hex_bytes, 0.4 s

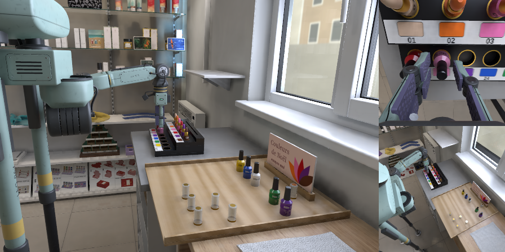R -132 327 1297, 0 100 0, 22 0 -98, 35. Base. Camera 402, 1 25 97, 100 -2 0

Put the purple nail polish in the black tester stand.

812832632800800800B5F800800800
